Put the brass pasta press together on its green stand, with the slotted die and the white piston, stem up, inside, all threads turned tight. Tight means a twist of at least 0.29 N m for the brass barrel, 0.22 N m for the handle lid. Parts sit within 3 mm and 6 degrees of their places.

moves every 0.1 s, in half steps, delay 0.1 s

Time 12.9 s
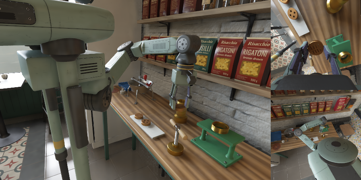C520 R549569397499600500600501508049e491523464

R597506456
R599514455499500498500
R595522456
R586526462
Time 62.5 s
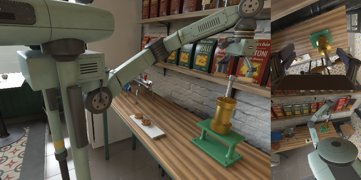C520 R594539391499600500515500401119e526517434

R492498490
hold
R499500498
hold
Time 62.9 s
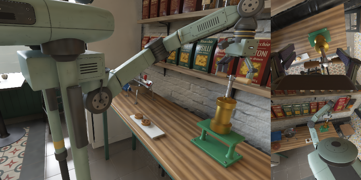C520 R593539388500600500515500401119e526517434

hold
R487498492
R469496485
R448496484
R432498494
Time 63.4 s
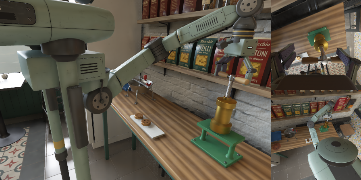C520 R590538386500600500515500401119e525516435

R425498522
R430500554
R456500581
R493502589
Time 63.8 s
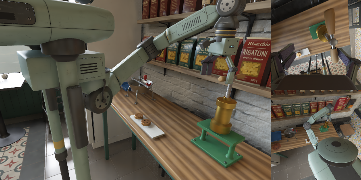C520 R577538389500600500515500401119e515517445

R536502580
R566502562e515500488
R587502525
R590502486
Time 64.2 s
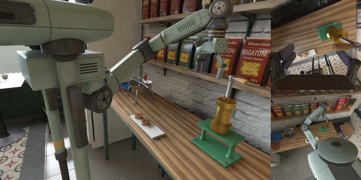C520 R580538407499600499515499401120e513519450

R572502445
R546502420
R506500407
R469500411
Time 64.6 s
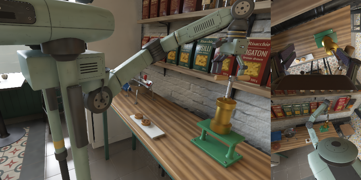C520 R594539401499600499515500401119e524518437

R442500438
R431500467
R434500493
R446500510
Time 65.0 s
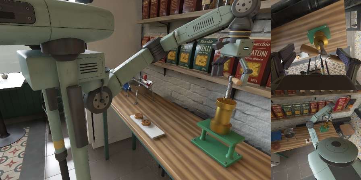C520 R587539386500600500515500401119e523516438

R460500518
R469500521
R478500521
R484500520
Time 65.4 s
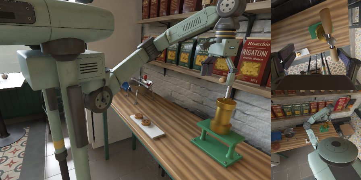C520 R576539388500600500515500401120e517517444

R488498521
R489498518
R493498517
R495500515
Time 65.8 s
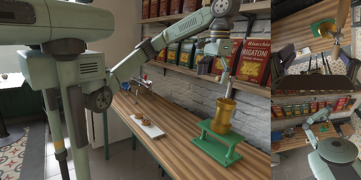C520 R573539391500600500515500401120e515518447

R496500514500500500500
hold
hold
R498490505
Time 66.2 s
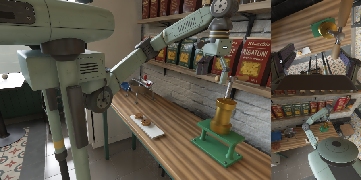C520 R573539391500600500516500401120e514518447

R499480498
R499466496
R494458496499502498500e493472486
R475462494499508498500e480470496
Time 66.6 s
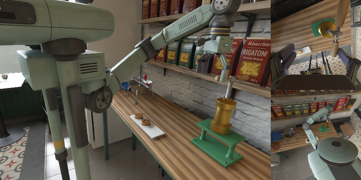C520 R573536391499600500516501401119e515516446

R450472490500512500500e469476509
R423480485498518501500e462484519
R404484480498522501500e460490525
R405490482500524500500e464496523
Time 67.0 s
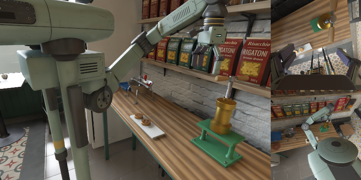C520 R563529388500600500507500400119e509510447

R412494484501522502500e469498519
R434498487499514503500
R459498491499508503500
R480500496
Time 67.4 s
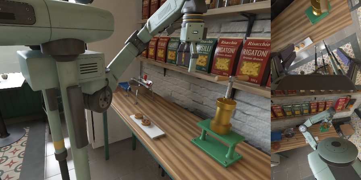C520 R546528385501600500494501400119e502510451

hold
hold
hold
hold
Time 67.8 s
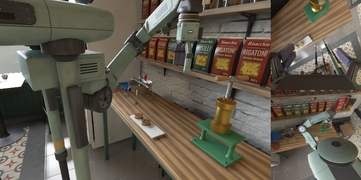C520 R543528384500600500491500400119e501510452

hold
hold
hold
hold
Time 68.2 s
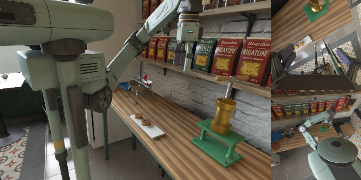C520 R543528384500600500491500400119e501510452

hold
hold
hold
hold
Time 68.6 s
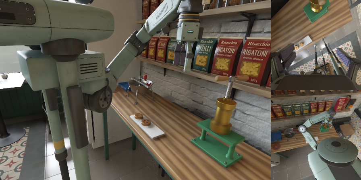C520 R543528384500600500491500400119e501510452

done
